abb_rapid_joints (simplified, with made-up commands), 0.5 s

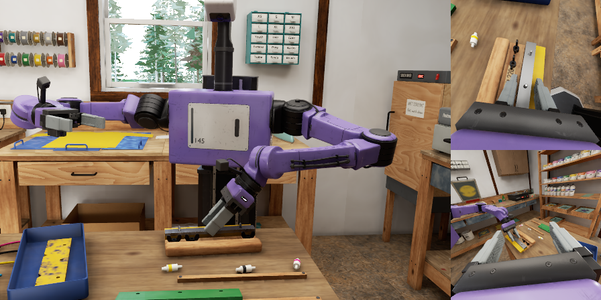R joints 136 93 50 110 154 64 -100, 482 -266 273, 32 95 -7, 95 -31 5, 94. L joints 74 54 96 118 71 55 -25, 480 50 38, 22 -63 -75, -94 -33 0, 37. Torso joints 648. Camera 1385 232 413, -97 -16 -20, -17 99 2
T_ROB_R: MoveAbsJ [135.7,92.8,49.6,109.8,153.6,63.9,-100.3], v10, fine, tool0;
T_ROB_R: g_MoveTo 94.0;
T_ROB_L: MoveAbsJ [73.6,54.4,96.2,117.5,70.7,54.7,-25.2], v10, fine, tool0;
T_ROB_L: g_MoveTo 36.7;
Set_torso [648.0];

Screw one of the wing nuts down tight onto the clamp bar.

T_ROB_R: MoveAbsJ [135.7,92.9,49.6,109.9,153.6,63.9,-100.3], v10, fine, tool0;
T_ROB_L: MoveAbsJ [76.0,55.6,97.2,119.0,71.7,57.3,-24.2], v30, fine, tool0;
T_ROB_L: g_MoveTo 25.7;
